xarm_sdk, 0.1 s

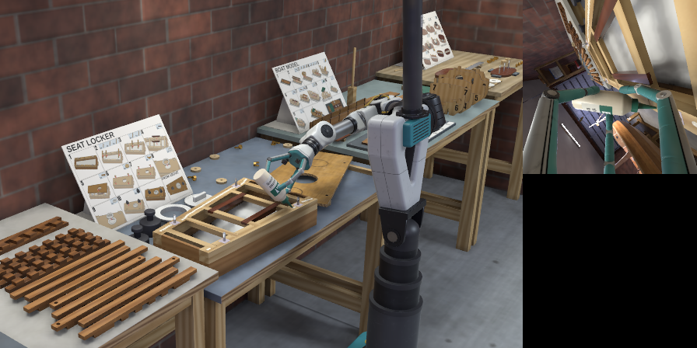R 365 153 153, 0 94 -34, -83 -19 -53, 51, tips 0 -29 198, 24 14 198, -34 18 200. Base. Camera -724 1713 971, 54 -75 -37, -81 -59 1
arm.set_servo_cartesian([364.7, 152.8, 153.3, -122.7, 51.3, -26.7])
arm.set_gripper_position(248)
arm.move_thumb(0.0, -29.2, 197.9)
arm.move_index(24.2, 14.0, 197.9)
arm.move_middle(-33.8, 18.4, 199.7)
base.move(0.0, 0.0, 0.0)

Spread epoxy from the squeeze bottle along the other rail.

arm.set_servo_cartesian([367.4, 177.7, 152.8, -122.9, 51.3, -26.8])
arm.set_gripper_position(175)
arm.move_thumb(0.0, -25.3, 197.0)
arm.move_index(14.3, 14.4, 195.8)
arm.move_middle(-17.1, 9.0, 195.8)
base.move(0.0, 0.1, 0.0)
